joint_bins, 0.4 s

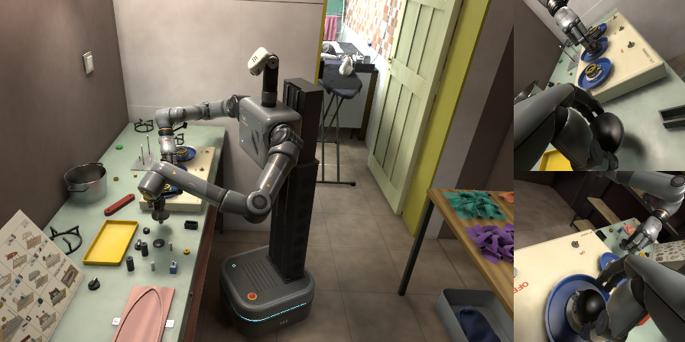R joints 13 66 -10 135 91 -73 -26, 431 -171 919, 2 1 -100, 21 98 1, 62, tips 17 7 123, 27 85 125, 6 85 125, -13 41 65. L joints 45 46 -31 95 95 -88 -54, 559 127 897, -2 -2 -100, 16 99 -2, 60, tips 16 -6 123, 27 -83 125, 6 -82 124, -14 -43 57. Torso joints 598. Base. Camera 770 1312 1762, -40 -77 -50, -90 44 4

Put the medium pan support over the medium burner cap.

110 142 173 127 145 122 143 91 128 140 128 127 116 128 128 116 128 128 128 128 137 121 125 151 122 132 165 122 128 128 128 128 128 128 128 128 128 128 128 128 128 128 128 128
